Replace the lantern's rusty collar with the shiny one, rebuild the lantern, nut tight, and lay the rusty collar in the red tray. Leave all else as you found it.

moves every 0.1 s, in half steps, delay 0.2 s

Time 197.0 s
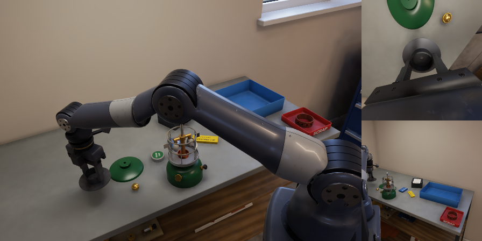C535 R422649401500600500589500455054e499560373

R570416516500498500500
R576424518500498500500
R582430518500496500500
R587438520
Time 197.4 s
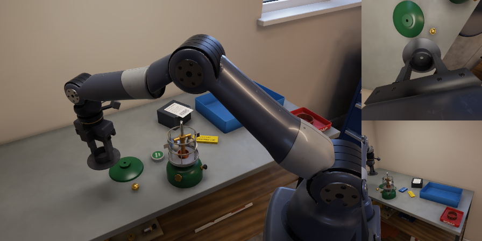C535 R436630404500600500590500456054e512542372

R591442522500496498500
R593450522
R595456522500498500500
R597458522500496500500
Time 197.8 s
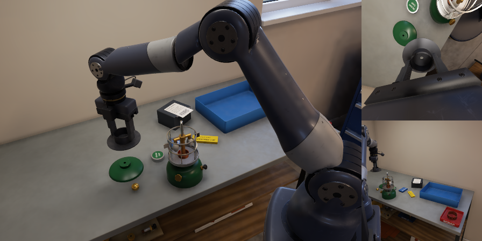C535 R455617409501600500591500459054e527528370

R601460524
R601466524500496498500
R599474522
R591492520500496500500
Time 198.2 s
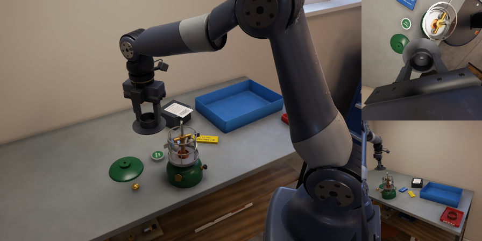C535 R475609414500600500592500461054e543519368

R574512518
R546526513
R520530506
R504520500
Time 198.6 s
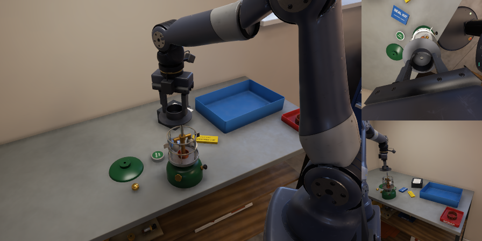C535 R493608418500600500593500463054e551516366

hold
hold
R502498500
hold
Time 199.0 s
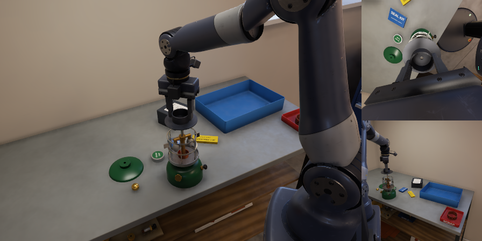C535 R495612419500600500593500463054e551516366

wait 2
R500500500
R500502502
R500506502
R500508502
R500510500
R500510500
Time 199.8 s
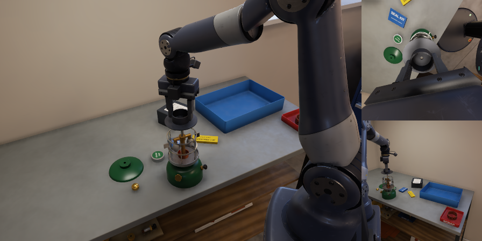C535 R494613419500600500593500463054e550516367

R502508500
R502504502
hold
R498502498
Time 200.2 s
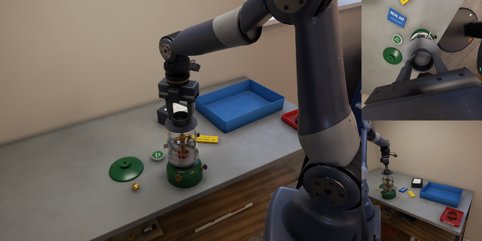C535 R494615419500600500593500463054e550517368

R500502496
R502502498
R504502502
R504502504
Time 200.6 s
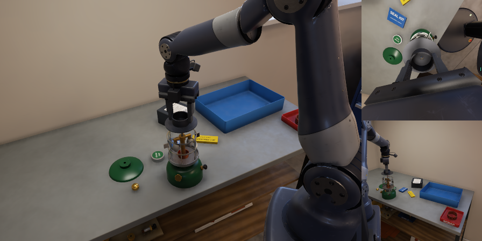C535 R494615419500600500593500463054e550517367

R500502502
R496502498
R496504498
R500506500
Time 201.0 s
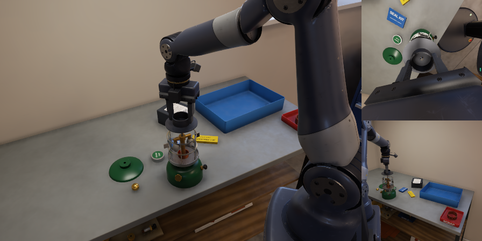C535 R494615419501600500593499463054e549517368

R500506500
hold
hold
hold
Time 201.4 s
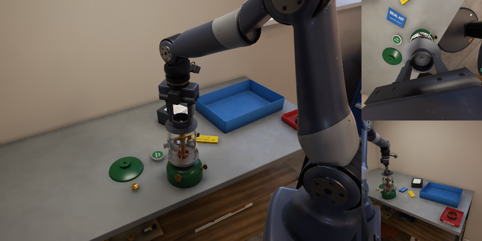C535 R494617419501600500593499463054e549517368

R502508500
R502520500
R502532500
R502536500
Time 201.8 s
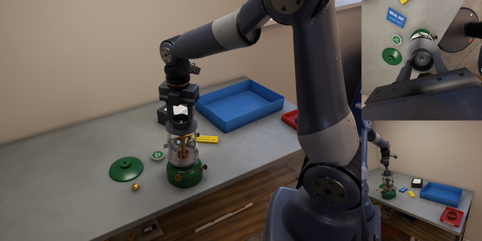C535 R495619419500600500593500463054e548517369

R502530500
R502518500
hold
hold
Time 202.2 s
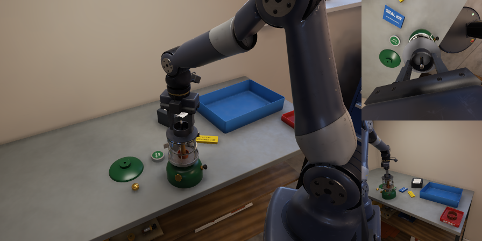C535 R495626419500600500593500463054e546519371

R500498498
hold
hold
hold
R502500500500500500516
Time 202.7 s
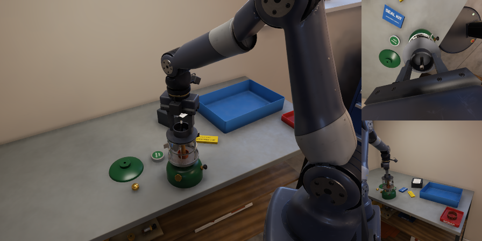C535 R495626419500600500593500463054e546519371

hold
hold
hold
hold
hold
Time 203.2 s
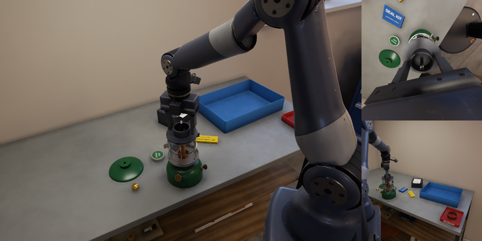C535 R495626419500600500593500463070e546519371

R500488500
R500472500
R500452500
R500430500
R488430502500498500500
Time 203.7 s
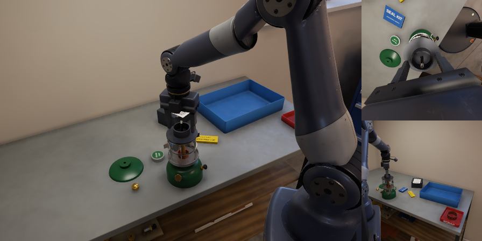C535 R494622419500600500593500463070e548518369

R464450507500496500500
R438480512500494500488
R416504516500492500500
R404520520500490500500
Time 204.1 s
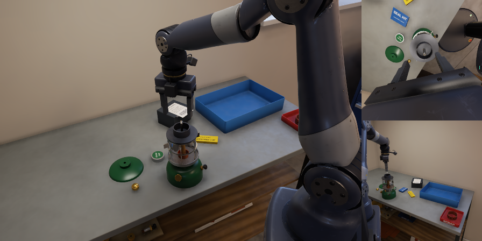C535 R489609420500600500594500465070e546518369

R404530520500490500500
R408538518500492500500
R412546518500492502500
R418554516500492502500
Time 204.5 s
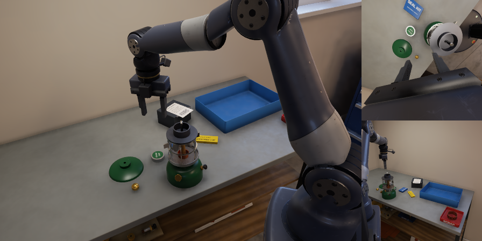C535 R468614424501600500596499472058e530529377

R424564516500492502500
R432572514500494502500
R442580513500496500500
R452588511502496500500
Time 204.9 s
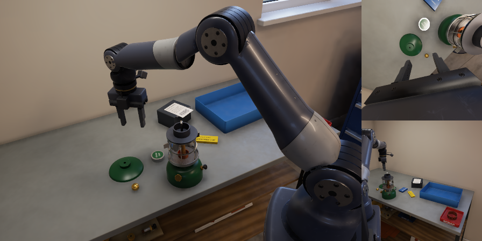C535 R451627428501600500597499477058e516544383

R462594507502496502500
R472596505
R482598504500498502500
R490584502
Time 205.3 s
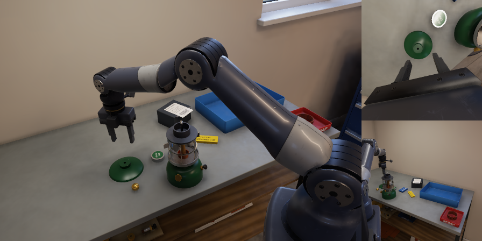C535 R441647429501600500598499480058e506560387

R498562502
R502532500
R502512500
hold
